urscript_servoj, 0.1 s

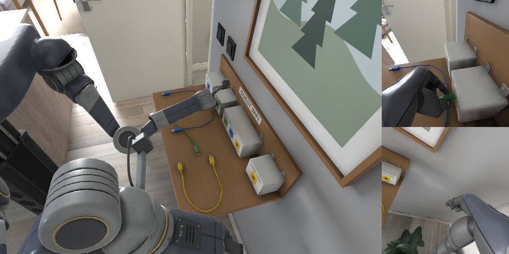R joints 45 96 -46 83 68 -103 30, 546 -258 347, 0 0 -100, 100 0 0, 96, tips 15 -12 123, 21 106 124, 4 106 125, -13 107 122, -28 104 102. L joints -28 62 71 68 -96 -68 104, 586 403 48, 43 26 -86, 50 -86 -1, 0, tips 13 -38 123, 16 -58 125, 7 -45 63, -10 -43 56, -22 -42 51. Torso joints 568. Base. Camera 543 -344 766, -5 64 -77, 100 8 0
servoj([0.7772, 1.6783, -0.8071, 1.4507, 1.1812, -1.8056, 0.5172]) # right
rq_move(0) # right
set_thumb([0.015, -0.012, 0.123]) # right
set_index([0.021, 0.106, 0.124]) # right
set_middle([0.004, 0.106, 0.125]) # right
set_ring([-0.013, 0.107, 0.122]) # right
set_little([-0.028, 0.104, 0.102]) # right
servoj([-0.4961, 1.0755, 1.2342, 1.1848, -1.6702, -1.1915, 1.8080]) # left
rq_move(255) # left
set_thumb([0.013, -0.038, 0.123]) # left
set_index([0.016, -0.058, 0.125]) # left
set_middle([0.007, -0.045, 0.063]) # left
set_ring([-0.010, -0.043, 0.056]) # left
set_little([-0.022, -0.042, 0.051]) # left
set_torso([0.568])
set_base([0.000, 0.000, 0.0000])

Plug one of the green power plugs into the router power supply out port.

servoj([0.7718, 1.6791, -0.8112, 1.4435, 1.1787, -1.8029, 0.5157]) # right
servoj([-0.4656, 1.0868, 1.2175, 1.1215, -1.6898, -1.2042, 1.8632]) # left
set_thumb([0.022, -0.068, 0.108]) # left
set_index([0.023, -0.027, 0.108]) # left
set_middle([0.007, -0.044, 0.063]) # left
set_ring([-0.011, -0.043, 0.056]) # left
set_little([-0.021, -0.041, 0.051]) # left
set_base([0.000, 0.000, -0.0004])
